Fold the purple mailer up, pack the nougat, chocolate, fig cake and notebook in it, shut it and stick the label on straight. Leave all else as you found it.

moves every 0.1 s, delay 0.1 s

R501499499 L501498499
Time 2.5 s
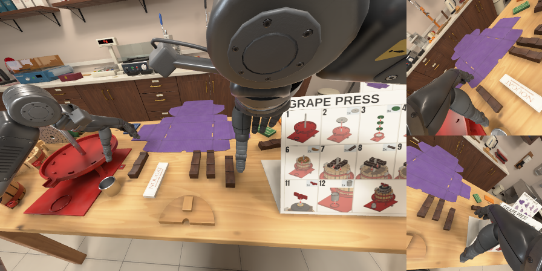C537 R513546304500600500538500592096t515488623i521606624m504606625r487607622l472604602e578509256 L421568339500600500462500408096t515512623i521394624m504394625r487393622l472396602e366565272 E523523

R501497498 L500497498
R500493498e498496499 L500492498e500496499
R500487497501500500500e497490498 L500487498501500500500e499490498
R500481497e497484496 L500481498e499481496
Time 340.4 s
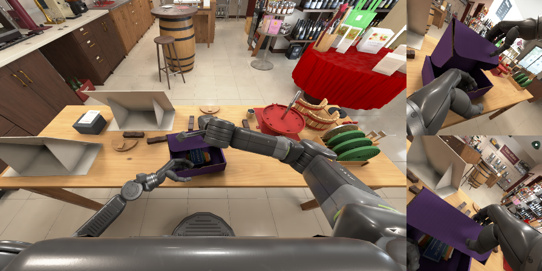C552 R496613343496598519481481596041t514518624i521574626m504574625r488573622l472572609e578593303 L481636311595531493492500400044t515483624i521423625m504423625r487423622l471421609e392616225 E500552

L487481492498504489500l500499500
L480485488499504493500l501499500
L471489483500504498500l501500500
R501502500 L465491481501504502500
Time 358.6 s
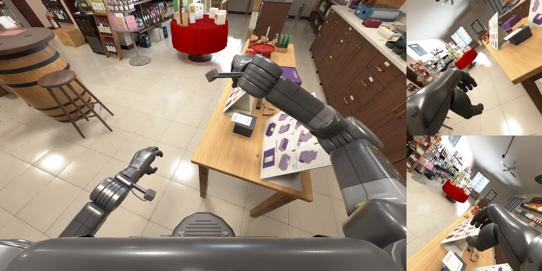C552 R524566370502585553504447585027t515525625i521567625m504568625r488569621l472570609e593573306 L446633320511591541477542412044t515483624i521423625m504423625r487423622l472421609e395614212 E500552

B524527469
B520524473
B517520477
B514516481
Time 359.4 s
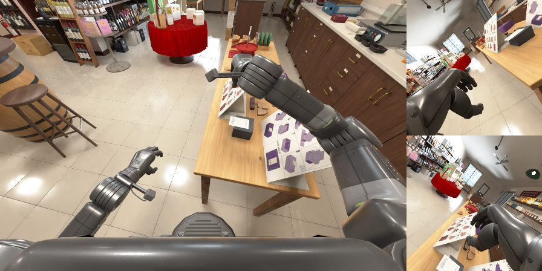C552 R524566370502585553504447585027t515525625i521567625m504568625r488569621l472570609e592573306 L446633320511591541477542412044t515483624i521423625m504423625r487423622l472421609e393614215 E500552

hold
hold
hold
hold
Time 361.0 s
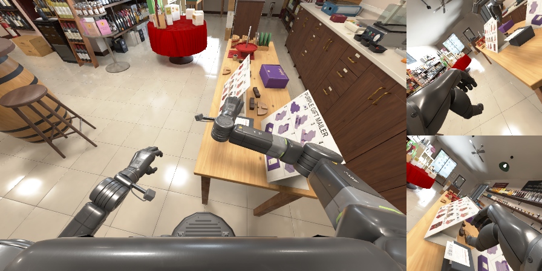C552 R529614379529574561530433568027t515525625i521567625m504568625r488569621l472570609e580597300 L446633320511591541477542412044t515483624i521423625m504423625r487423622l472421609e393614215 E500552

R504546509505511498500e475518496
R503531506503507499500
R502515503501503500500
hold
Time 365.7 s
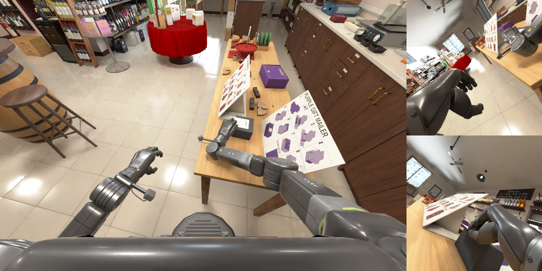C552 R535646390545550574525413543000t515541624i521553626m504555625r487554622l472549609e559608297 L446633320511591541477542412044t515483624i521423625m504423625r487423622l472421609e393614215 E500552

Rt501512496i499491497
hold
hold
R501499500
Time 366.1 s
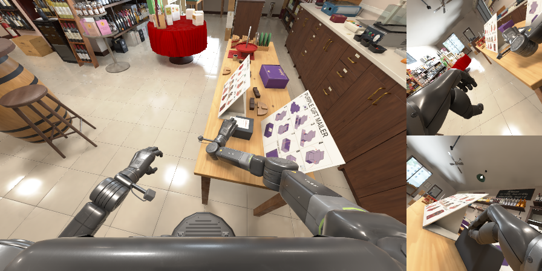C552 R535646390545550574525413543000t515541624i521552626m504555625r488554622l472549609e559608297 L446633320511591541477542412044t515483624i521423626m504423625r487423622l472421609e393614215 E500552

R502496500
R502490501
R502485501
R502480502
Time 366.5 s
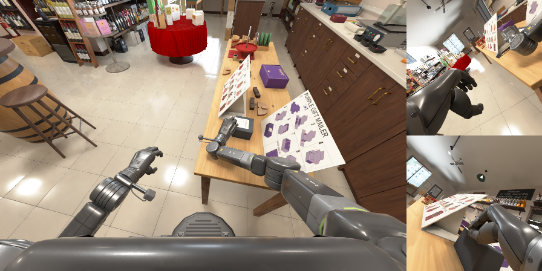C552 R535643390545550574525413543000t515541624i521552626m504554624r488553622l472549609e562607297 L446633320511591541477542412044t515483624i521423625m504423625r487423622l472421609e393614215 E500552

R502477502
R501475503
R502474502
R500470500e514489506
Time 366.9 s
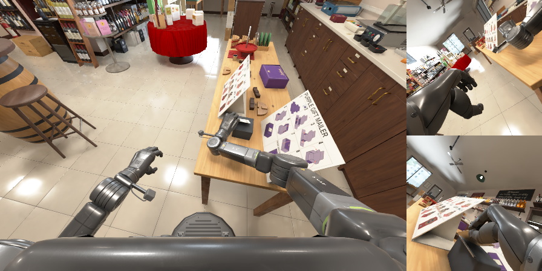C552 R536634391545550574526413543000t515541625i521551626m504554624r488553622l472549609e566604299 L446633320511591541477542412044t515483624i521423625m504423625r487423622l472421609e393614215 E500552

R500468497m500500501e514488507
R499468496
R499472496
R498482497t502512496m500499499
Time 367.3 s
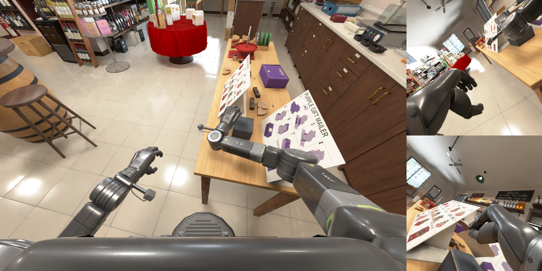C552 R535621390545550574526413543000t515541625i521552626m504554625r488553622l472549609e571600301 L446633320511591541477542412044t515483624i521423625m504423625r487423622l472421609e393614215 E500552

R500491498
hold
R501498500
hold
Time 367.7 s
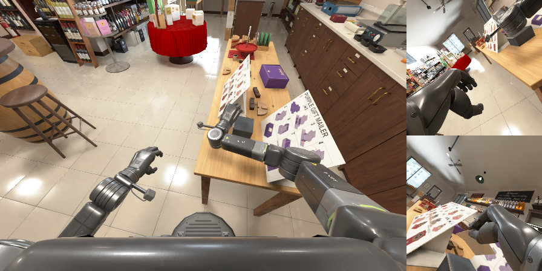C552 R535619390545550574526413543000t515541625i521552626m504554624r488553622l472549609e572600301 L446633320511591541477542412044t515483624i521423625m504423625r487423622l472421609e393614215 E500552

hold
R500500500
R499496498499499500500
R498488495498497501500
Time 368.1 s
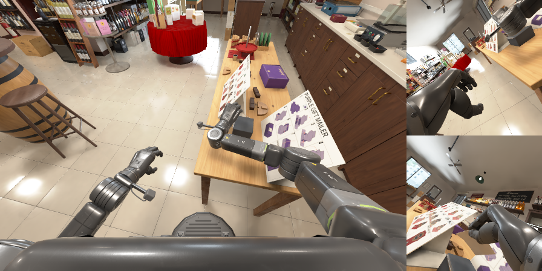C552 R534619389545550574525414543000t515541625i521552626m504554624r488553622l472549609e572600301 L446633320511591541477542412044t515483624i521423625m504423625r487423622l472421609e393614215 E500552

R496474491497493502500
R493461487495490502500e527483501
R492452483493487502500e530477503
R491448482492486502500e528475503
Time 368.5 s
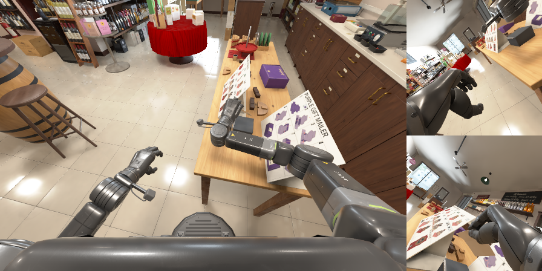C552 R531606385534556575522417552000t515541625i521552626m504554624r488553622l472549609e581594301 L446633320511591541477542412044t515483624i521423625m504423625r487423622l472421609e393614215 E500552

R490449482492486502500e525476502
R489448483492486502500e520476503
R490449483492486502500r500497498e517475504
R490448483492486502500e516474504
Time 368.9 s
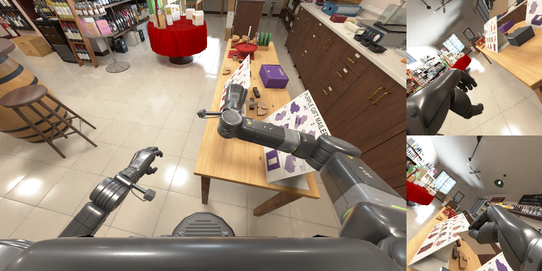C552 R527588378520564574514423563000t515541625i521552626m504554624r488553622l472549609e588587302 L446633320511591541477542412044t515483624i521423625m504423625r487423622l472421609e393614215 E500552

R490449483492487502500e513473505
R490451483492487503500i500493497r500499500e510473505
R492461486494489502500e506477504
R495472491496492501500
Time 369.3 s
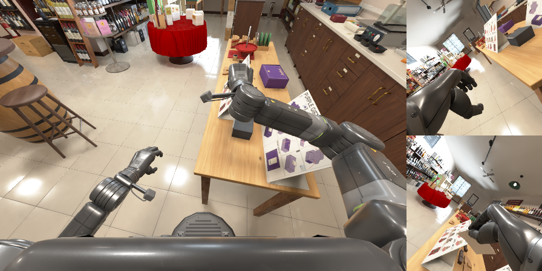C552 R522568371504572569503431572000t515541625i521551626m504553624r487553621l472549609e593576304 L446633320511591541477542412044t515483624i521423625m504423625r487423622l472421609e393614215 E500552

R497485496498496501500
R499494499
hold
Rt502513495i499495498r501497499
